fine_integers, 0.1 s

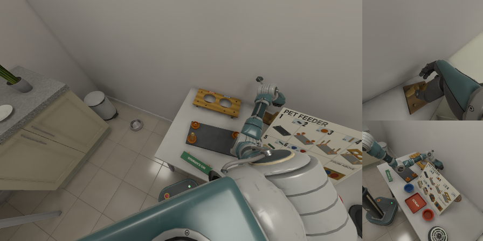R 370 -722 109, 3 -22 -97, -18 -96 21, 40, tips 15 19 125, 23 74 126, 6 74 126, -10 40 66, -21 39 60. Base. Camera 115 -29 725, 47 -17 -86, -35 -94 0
37043,-72244,10934,29073,-2574,741,3974,1499,1942,12472,2345,7425,12568,618,7407,12559,-996,4037,6561,-2113,3893,5960,0,0,0

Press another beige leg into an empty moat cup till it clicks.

36998,-72200,10416,29079,-2575,739,3832,1496,2155,12470,2344,7227,12567,617,7250,12558,-1000,4043,6554,-2134,3963,5889,-11,-6,0
